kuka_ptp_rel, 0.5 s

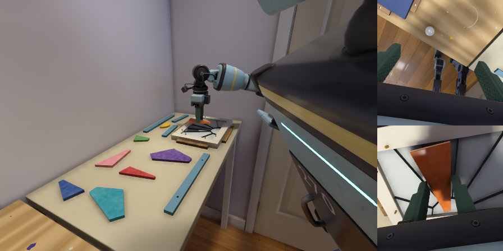R joints 145 105 -103 114 -91 101 25, 326 -560 67, 1 1 -100, -27 -96 -2, 33. L joints 152 36 -95 86 -65 105 -128, 523 207 272, 0 0 -100, 0 -100 0, 110. Torso joints 353. Base. Camera 306 192 336, 9 -92 -37, -100 -9 -1

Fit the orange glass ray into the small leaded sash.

R: PTP_REL {A1 -0.81, A2 0.71, A3 -0.03, A4 -0.75, A5 -1.07, A6 -0.86, A7 1.29}
R: GRIP(28.6)
L: PTP_REL {A1 0.03, A2 0.01, A3 0.01, A4 0.05, A5 0.02, A6 0.00, A7 0.05}
